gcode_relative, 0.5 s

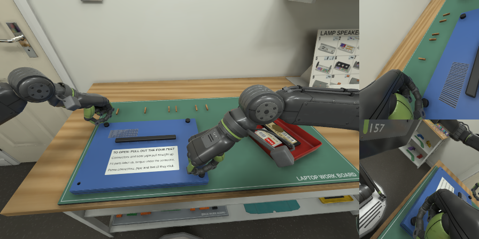R 285 -93 833, 0 0 -100, -12 99 0, 0, tips 17 40 106, 20 50 107, 6 45 64, -10 43 57, -22 42 51. L 513 210 838, 0 0 -100, -79 62 0, 0, tips 17 -40 106, 19 -52 107, 7 -44 68, -10 -41 60, -21 -40 54. Base. Head -7 43. Camera 104 -10 1203, 72 -9 -68, -12 -99 0

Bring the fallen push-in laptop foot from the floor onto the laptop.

T1 G91 G1 X-0.1 Y0.0 Z1.7
T1 M100 (thumb) -2.4 -9.8 6.5
T1 M100 (index) -1.6 9.6 6.7
T1 M100 (middle) 0.0 1.0 -3.6
T1 M100 (ring) -0.9 0.9 -1.9
T1 M100 (little) -0.2 1.0 -1.9
